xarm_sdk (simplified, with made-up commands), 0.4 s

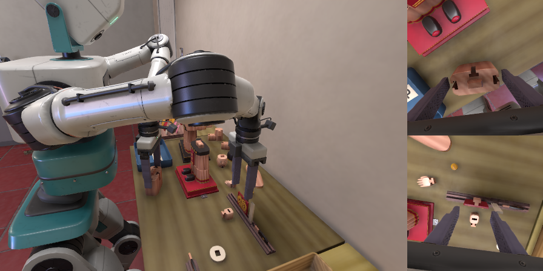R 495 -220 103, 0 0 -100, 3 -100 0, 65. L 250 -2 61, 0 0 -100, -40 -92 0, 110. Base. Camera 199 -684 518, 31 86 -41, 94 -33 1
right.set_servo_cartesian([495.4, -219.7, 102.8, 179.9, 0.1, 1.8])
right.set_gripper_position(433)
left.set_servo_cartesian([249.6, -1.9, 61.1, 180.0, 0.3, -23.5])
left.set_gripper_position(730)
base.move(0.0, 0.0, 0.0)

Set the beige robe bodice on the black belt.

right.set_servo_cartesian([495.4, -219.7, 102.7, 179.9, 0.1, 1.8])
left.set_servo_cartesian([249.8, -1.7, 45.8, 179.9, 0.1, -23.5])
